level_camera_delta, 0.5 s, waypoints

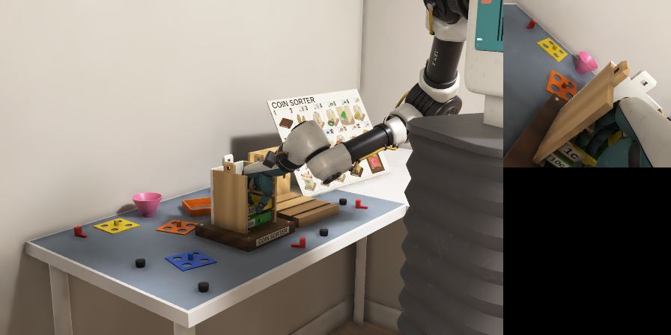R 4 432 1362, -13 98 16, -76 -20 62, 14, tips 15 32 124, 24 61 126, 6 61 126, -10 40 61, -22 39 56. Base. Camera 516, 0 24 97, 100 1 0

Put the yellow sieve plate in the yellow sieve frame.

R522480482500500500501t500500500i500500500m501500500r500500505l501500503 B500500500
